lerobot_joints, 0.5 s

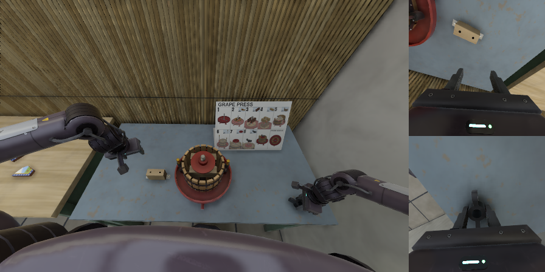R joints 76 79 -121 100 -46 -10 -145, 329 -429 19, -1 0 -100, 96 -29 -1, 37. L joints 107 82 -116 130 -75 -23 -20, 404 344 223, 31 14 -94, -42 91 0, 62. Torso joints 808. Base. Camera 130 7 733, 62 6 -78, 10 -99 0
{"right_j1.pos": 76.5, "right_j2.pos": 78.8, "right_j3.pos": -121.4, "right_j4.pos": 100.0, "right_j5.pos": -46.3, "right_j6.pos": -9.7, "right_j7.pos": -145.2, "right_grip.pos": 34, "left_j1.pos": 107.0, "left_j2.pos": 82.1, "left_j3.pos": -115.9, "left_j4.pos": 129.9, "left_j5.pos": -74.8, "left_j6.pos": -23.0, "left_j7.pos": -19.6, "left_grip.pos": 56, "t1.pos": 808.3, "forward.pos": 0.0, "left.pos": 0.0, "turn_left.pos": 0.0}

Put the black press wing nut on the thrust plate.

{"right_j1.pos": 82.2, "right_j2.pos": 81.1, "right_j3.pos": -115.4, "right_j4.pos": 112.2, "right_j5.pos": -59.5, "right_j6.pos": -13.2, "right_j7.pos": -136.6, "right_grip.pos": 0, "left_j1.pos": 107.0, "left_j2.pos": 82.1, "left_j3.pos": -116.0, "left_j4.pos": 129.9, "left_j5.pos": -74.7, "left_j6.pos": -23.0, "left_j7.pos": -19.6, "left_grip.pos": 56, "t1.pos": 808.4, "forward.pos": 0.0, "left.pos": 0.0, "turn_left.pos": 0.0}
